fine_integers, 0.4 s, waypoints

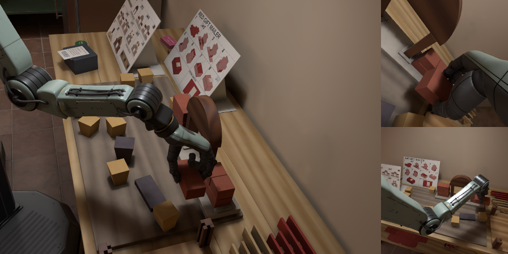R 730 84 172, 23 -25 -94, 72 69 -1, 48, tips 20 22 149, 31 89 150, 8 89 150, -14 51 68. Base. Camera 941 -586 926, -25 73 -64, 90 41 12
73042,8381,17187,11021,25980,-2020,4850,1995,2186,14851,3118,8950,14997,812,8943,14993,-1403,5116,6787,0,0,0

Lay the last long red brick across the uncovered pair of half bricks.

79084,15090,17762,10866,26010,-1847,3363,2165,4969,14171,2975,7421,14689,728,7517,14589,-1425,5132,6770,4,0,-3
